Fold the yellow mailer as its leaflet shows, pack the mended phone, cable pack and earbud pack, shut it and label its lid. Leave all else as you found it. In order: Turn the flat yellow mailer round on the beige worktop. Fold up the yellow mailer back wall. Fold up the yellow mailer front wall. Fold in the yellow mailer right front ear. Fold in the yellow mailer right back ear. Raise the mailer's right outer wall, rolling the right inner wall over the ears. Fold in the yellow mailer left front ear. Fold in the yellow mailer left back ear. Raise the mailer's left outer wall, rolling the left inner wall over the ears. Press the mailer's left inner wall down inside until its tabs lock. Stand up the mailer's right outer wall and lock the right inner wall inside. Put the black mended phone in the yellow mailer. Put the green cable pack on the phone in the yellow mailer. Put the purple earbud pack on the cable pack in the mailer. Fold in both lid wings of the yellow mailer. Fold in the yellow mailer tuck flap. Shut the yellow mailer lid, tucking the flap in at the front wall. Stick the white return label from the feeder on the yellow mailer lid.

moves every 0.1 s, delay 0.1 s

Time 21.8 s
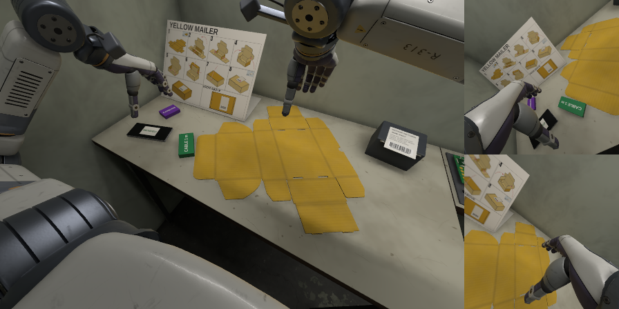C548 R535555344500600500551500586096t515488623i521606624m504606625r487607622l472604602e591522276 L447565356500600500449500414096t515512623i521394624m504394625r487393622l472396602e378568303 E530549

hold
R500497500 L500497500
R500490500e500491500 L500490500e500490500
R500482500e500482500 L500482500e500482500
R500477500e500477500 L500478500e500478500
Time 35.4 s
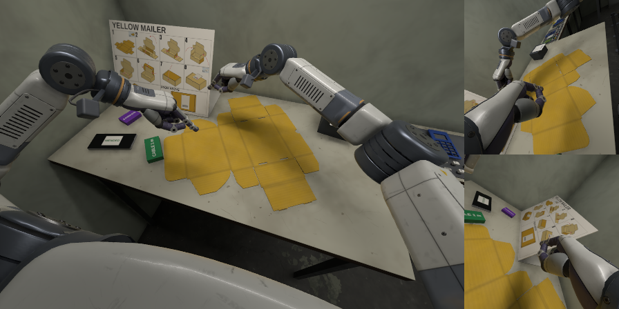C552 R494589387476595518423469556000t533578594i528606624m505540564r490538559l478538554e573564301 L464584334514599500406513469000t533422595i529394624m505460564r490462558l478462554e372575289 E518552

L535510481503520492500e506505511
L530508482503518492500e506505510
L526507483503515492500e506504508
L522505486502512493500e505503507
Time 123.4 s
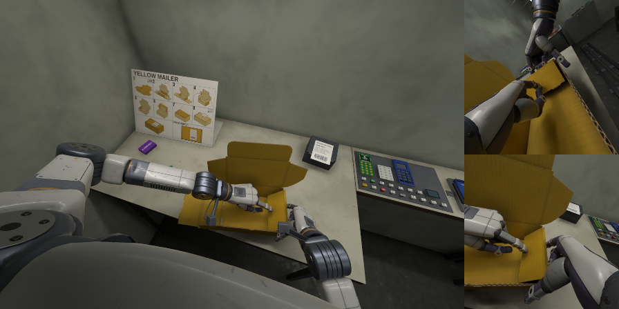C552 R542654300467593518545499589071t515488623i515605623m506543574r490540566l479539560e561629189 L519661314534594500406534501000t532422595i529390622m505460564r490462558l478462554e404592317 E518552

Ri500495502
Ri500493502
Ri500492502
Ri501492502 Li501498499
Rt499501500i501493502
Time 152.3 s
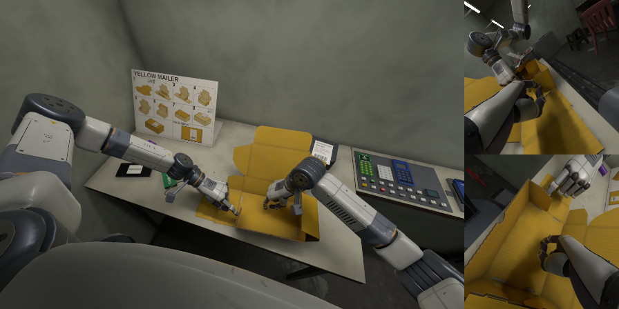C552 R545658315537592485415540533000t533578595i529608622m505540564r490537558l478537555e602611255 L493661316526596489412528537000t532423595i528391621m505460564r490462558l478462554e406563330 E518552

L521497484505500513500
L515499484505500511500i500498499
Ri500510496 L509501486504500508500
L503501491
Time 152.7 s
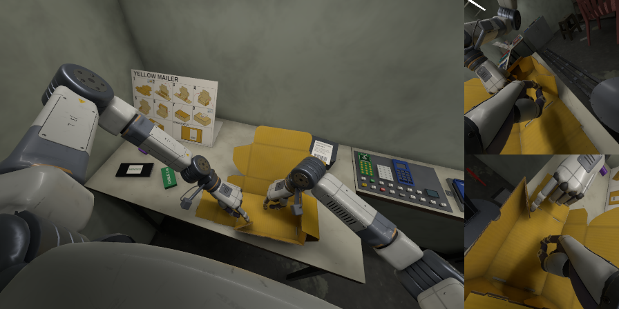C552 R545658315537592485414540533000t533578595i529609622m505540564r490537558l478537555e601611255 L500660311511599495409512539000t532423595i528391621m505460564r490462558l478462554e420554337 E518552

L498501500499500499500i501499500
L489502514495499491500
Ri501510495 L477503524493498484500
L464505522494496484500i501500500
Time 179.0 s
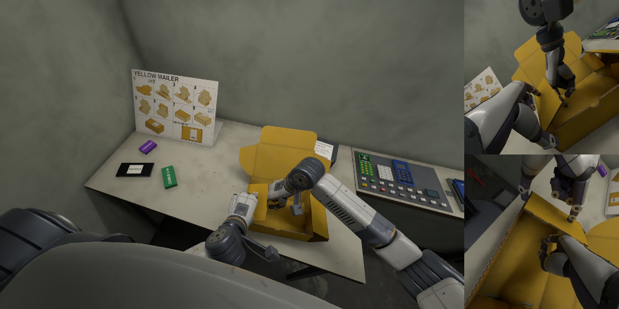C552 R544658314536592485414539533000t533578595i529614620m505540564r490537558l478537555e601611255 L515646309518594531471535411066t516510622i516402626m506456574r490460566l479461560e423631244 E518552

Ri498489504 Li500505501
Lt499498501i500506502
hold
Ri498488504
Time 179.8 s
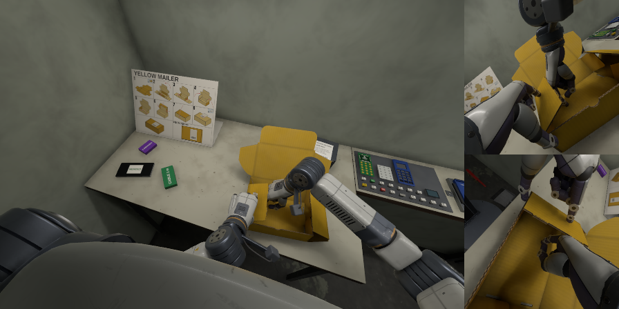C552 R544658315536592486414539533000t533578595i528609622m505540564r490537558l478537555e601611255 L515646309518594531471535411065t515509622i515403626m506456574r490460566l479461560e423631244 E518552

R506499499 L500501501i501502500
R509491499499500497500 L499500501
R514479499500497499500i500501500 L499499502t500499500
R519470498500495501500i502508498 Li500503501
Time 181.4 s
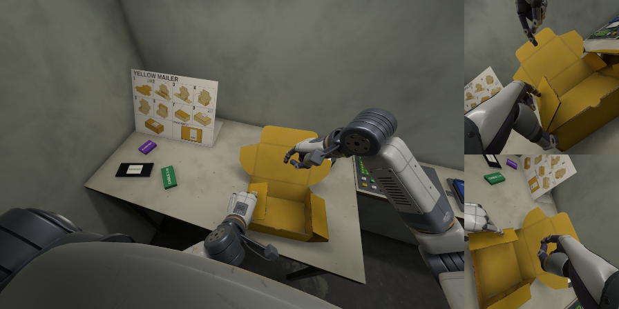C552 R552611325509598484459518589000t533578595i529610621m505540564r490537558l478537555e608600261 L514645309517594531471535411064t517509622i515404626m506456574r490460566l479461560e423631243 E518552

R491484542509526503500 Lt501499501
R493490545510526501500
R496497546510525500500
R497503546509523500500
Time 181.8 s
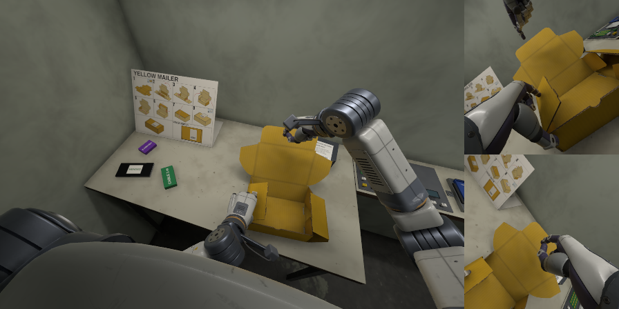C552 R547603345501600497499503600000t533578595i529610621m505540564r490537558l478537555e597599274 L514645309517594531471535411064t517509623i516404626m506456574r490460566l479461560e423631243 E518552

R499513537506516500500
R500522524504510500500
R500524507
R499519492502502499500
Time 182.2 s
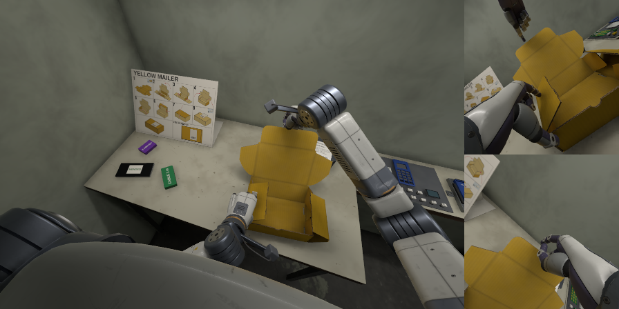C552 R547609358500600504520496598000t533578595i529610621m505540564r490537558l478537555e592601276 L514645309517594530471534411064t518509623i516404626m506456574r490460566l479461560e423631243 E518552

R496506476
R493493464501500500500
R492485458501499500500
R492484458501499500500
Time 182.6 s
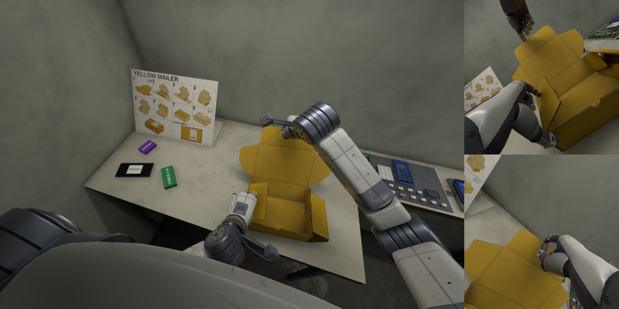C552 R545610348501600506521494598000t533578595i529611621m505540564r490537558l478537555e593605271 L514645309517594530471534411064t518509623i516404626m506456574r490460566l479461560e423631243 E518552

R492488460501500499500i500498501e505503493 Lt501500500
R493491462e504503494
R493494464500500500500e502504494
R493494465500500500500i500498501
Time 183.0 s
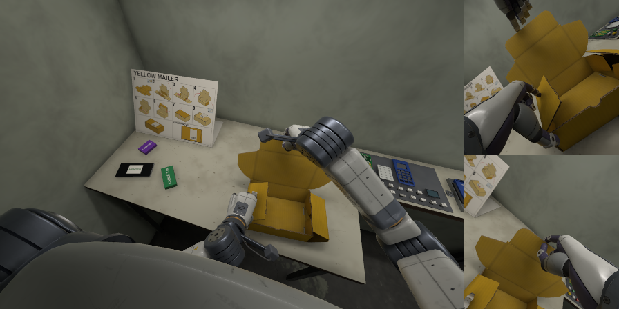C552 R541605332502600509520491597000t533578595i529610621m505540564r490537558l478537555e595606268 L514645309517594530471534411064t518509623i516404626m506456574r490460566l479461560e423631243 E518552

R494496467
R494496470500500500500e515486503
R494498473e527470509
R496499476500500499500e528464511 Li500504501
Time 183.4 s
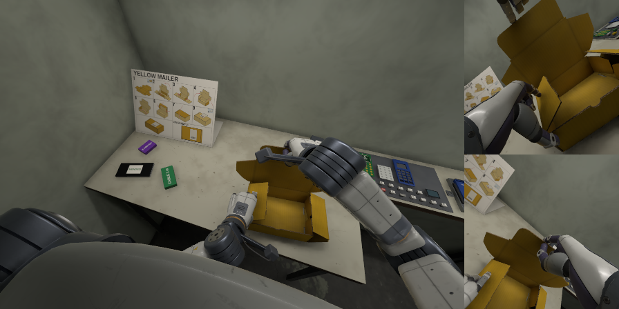C552 R539603318502599510520490597000t533578595i529609622m505540564r490537558l478537555e600601269 L514645309517594530471534411064t518509623i516405626m506456574r490460566l479461560e423631243 E518552

R498501484i500501500e516477507
Re507490503
hold
hold
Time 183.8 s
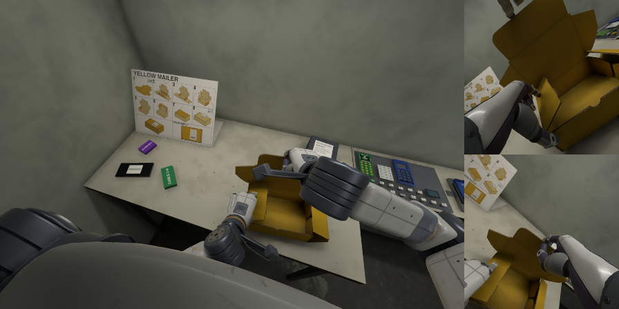C552 R538603313503599510520489597000t533578595i529610621m505540564r490537558l478537555e604595271 L514645309517594530471534411064t518509623i515405626m506456574r490460566l479461560e423631243 E518552

hold
Ri500500499
hold
Li501503501
Ri500500501
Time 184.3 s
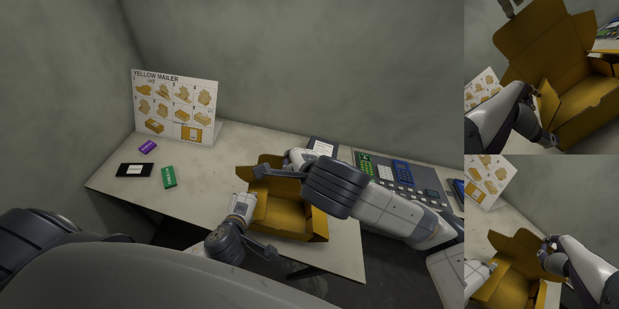C552 R538603313502599510520490597000t533578595i529610621m505540564r490537558l478537555e604595271 L514645309517594530471534411064t518509623i515405626m506456574r490460566l479461560e423631243 E518552

hold
R500500500i500499501 Li501502500
Ri500499500
Ri500501499 Li501501500
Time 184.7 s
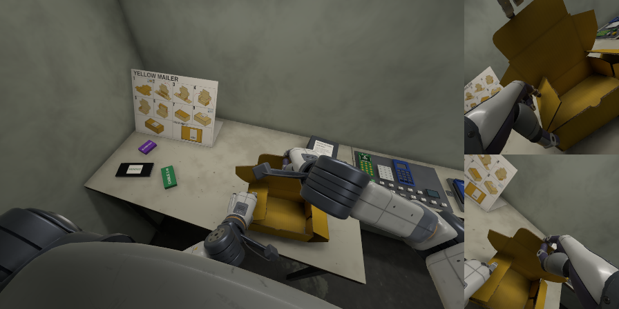C552 R538603313502599510520490597000t533578595i529611622m505540564r490537558l478537555e604595271 L514645309517594530471534411064t518509623i516405626m506456574r490460566l479461560e423631243 E518552

Ri500500499
Ri500499500
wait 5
Li500502501
Ri500499501
hold
Li500501500
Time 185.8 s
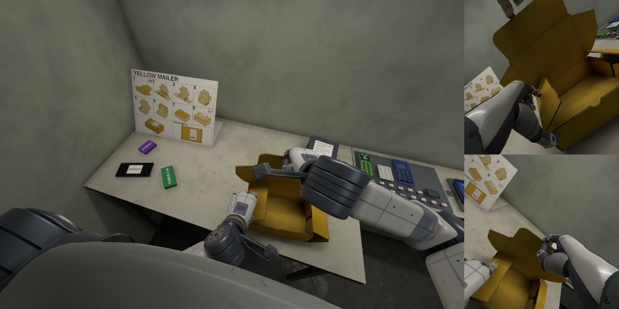C552 R538603313502599510520490597000t533578595i529610621m505540564r490537558l478537555e604595271 L514645309517594530471534411064t518509623i515404627m506456574r490460566l479461560e423631243 E518552

hold
Li500499500
Li500499500
Li501499499
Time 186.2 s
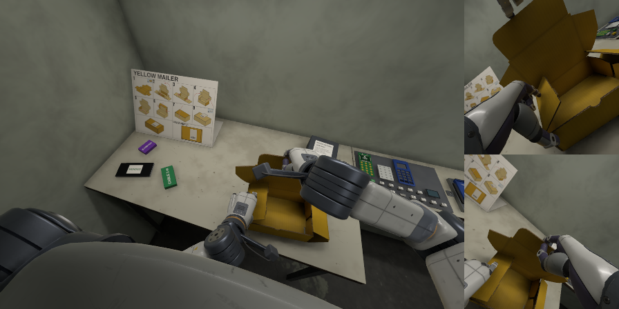C552 R538603313502599510520490597000t533578595i529610622m505540564r490537558l478537555e604595271 L514645309517594530471534411065t518509623i515403626m506456574r490460566l479461560e423631243 E518552

Lt500499500i501498499
Lt499498500
Li501498500
hold
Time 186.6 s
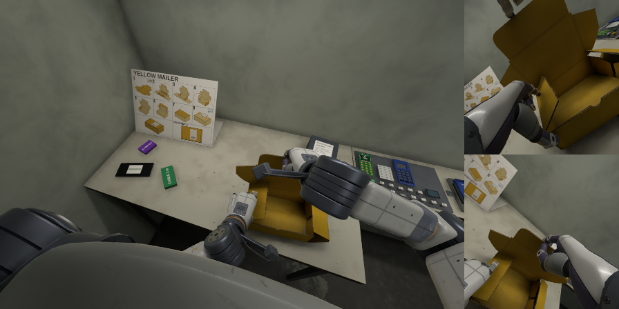C552 R538603313502599510520490597000t533578595i529610622m505540564r490537558l478537555e604595271 L514645309517594530471534411065t518508623i515401625m506456574r490460566l479461560e423631243 E518552

Li501501500
Ri499500500 Lt498502501
Lt498503501i500502501
Ri500500499 Lt498503500i500503501
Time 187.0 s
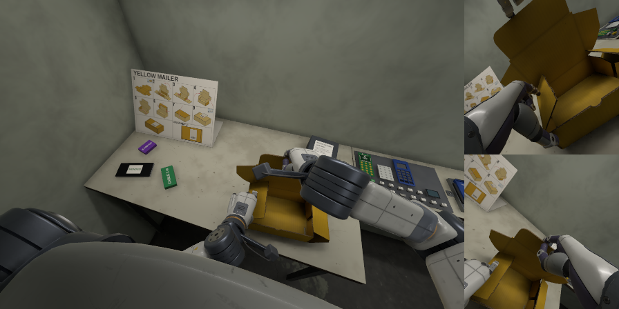C552 R538603313502599510520490597000t533578595i528610622m505540564r490537558l478537555e604595271 L514645309517594530471534411067t516510623i516400625m506456574r490460566l479461560e423631243 E518552

Lt499502500i500504501
Ri501500500
hold
hold
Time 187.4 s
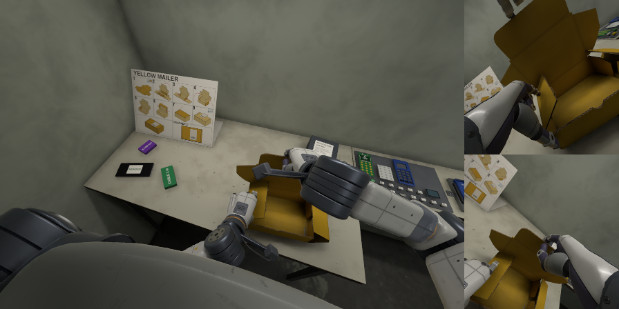C552 R538603313502599510520490597000t533578595i529610621m505540564r490537558l478537555e604596271 L514645309517594530471534411069t515513623i515401625m506456574r490460566l479461560e423631243 E518552

hold
Li501504501
hold
L502504501496501500500
L505508503491503501500i501505501
L506512503489505500500
L504514502489506499500
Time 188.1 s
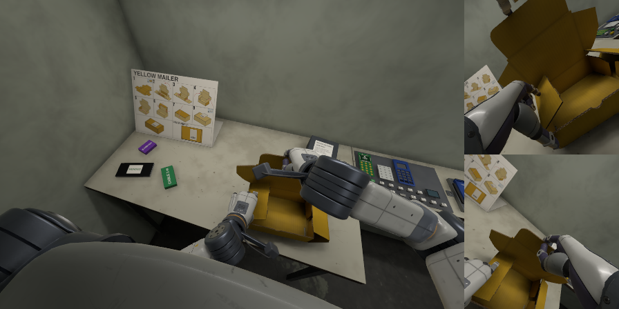C552 R538603313502599510520490597000t533578595i529610621m505540564r490537558l478537555e604596271 L515647309518596523468528409069t515513623i516402626m506456574r490460566l479461560e424632247 E518552

L501511500492504498500i500504501
L500506500
hold
Lt499498501
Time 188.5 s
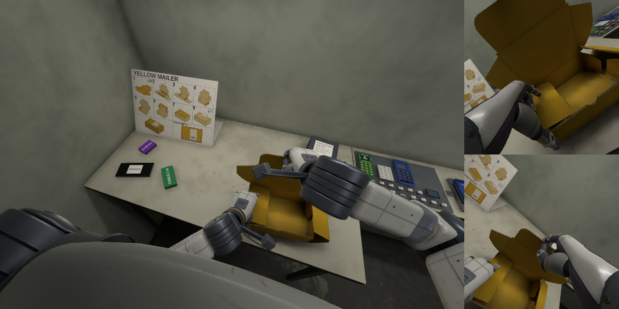C552 R538603313502599510520490597000t533578595i529610621m505540564r490537558l478537555e604596271 L516650309521597514465521409069t516514623i515403626m506456574r490460566l479461560e423632248 E518552

Li501505501
Lt499497501
hold
Lt499497501
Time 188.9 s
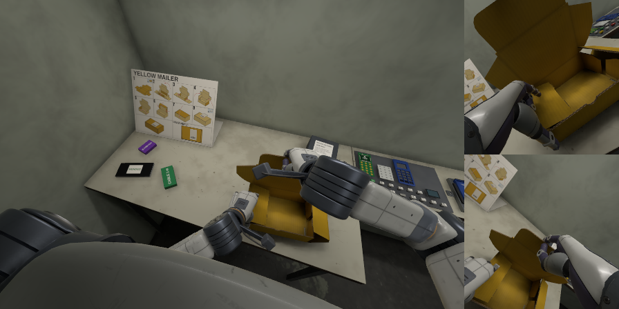C552 R538603313502599510520490597000t533578595i529610621m505540564r490537558l478537555e604596271 L516650309521597514465521409069t515513623i516403626m506456574r490460566l479461560e423632248 E518552

Li500504501
hold
Lt500497501
hold
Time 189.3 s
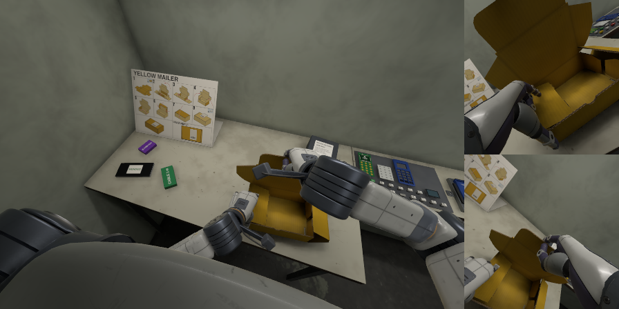C552 R538603313502599510520490597000t533578595i529610621m505540564r490537558l478537555e604596271 L516650309521597514465521409067t515512623i516403626m506456574r490460566l479461560e423632248 E518552

hold
Li500503500
Lt500499500
Li500502500
Li500503501
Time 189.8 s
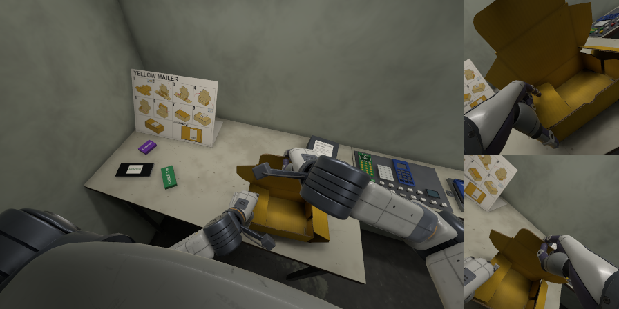C552 R538603313502599510520490597000t533578595i529610621m505540564r490537558l478537555e604596271 L516650309521597514465521409066t515511623i516403626m506456574r490460566l479461560e423632248 E518552

hold
hold
Lt500501500
hold
hold
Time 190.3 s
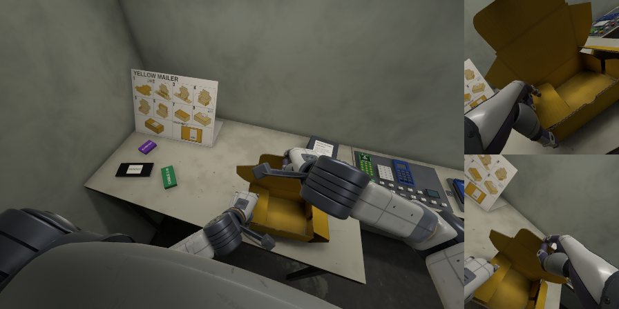C552 R538603313502599510520490597000t533578595i529610621m505540564r490537558l478537555e604595271 L516650309521597514465521409068t515513623i516404626m506456574r490460566l479461560e423632248 E518552

Lt500499500
Lt500498500i499502500
hold
Li500501500
Lt500501500i500501500
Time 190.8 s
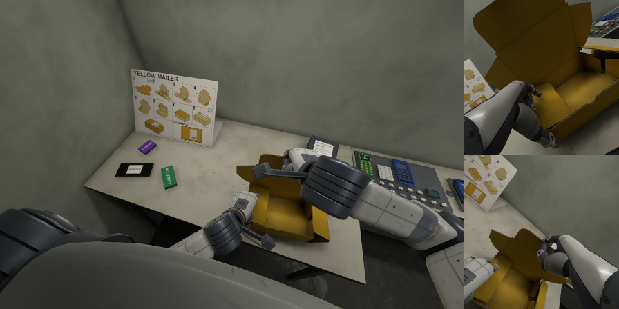C552 R538603313502599510520490597000t533578595i529610621m505540564r490537558l478537555e604595271 L516650309521597514465521409067t515511623i515403626m506456574r490460566l479461560e423632248 E518552

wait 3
Li500502500
Li500503501
hold
Li500504501
hold
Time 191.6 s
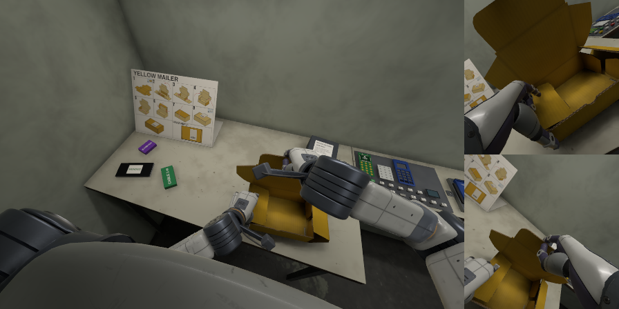C552 R538603313502599510520490597000t533578595i529610621m505540564r490537558l478537555e604595271 L516650309521597514465521409068t515513623i515403626m506456574r490460566l479461560e423632248 E518552

hold
Lt500499500
hold
Lt499498500
hold
Lt500500501
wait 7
Lt500499500
hold
hold
R502486506498501501500e508475512
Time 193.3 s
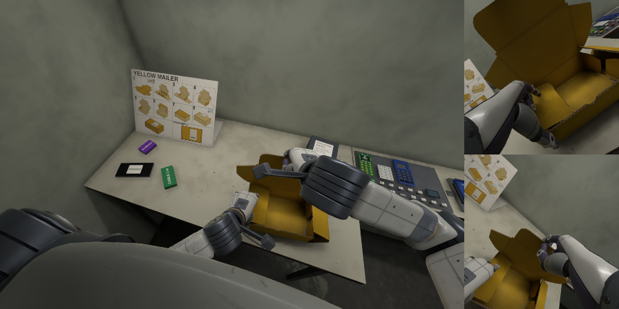C552 R538603313502599510520490597000t533578595i529610621m505540564r490537558l478537555e604595271 L516650309521597514465521409067t515512623i516403626m506456574r490460566l479461560e423632248 E518552

R505472511496501501500e513456520 Li500504501
R508468511494498501500e515454516
R509474504492493500500e517461506
R510481496491485500500e524464493
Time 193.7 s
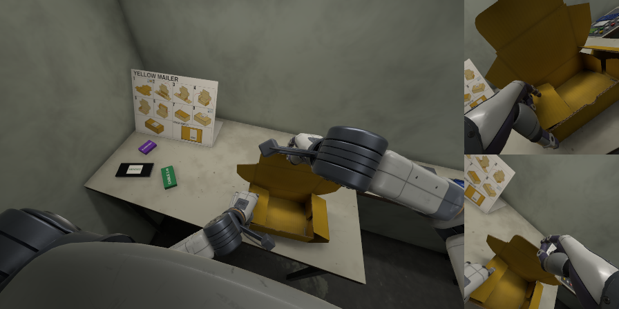C552 R540592316501600502517498598000t533578595i529610622m505540564r490537558l478537555e610579276 L516650309521597514465521409067t515512623i516404626m506456574r490460566l479461560e423632248 E518552

R511487489491478500500e531464481
R511492486490475499500e532469476 Li499503500
R511494486490474499500
R510497489491473499500 Li500502500
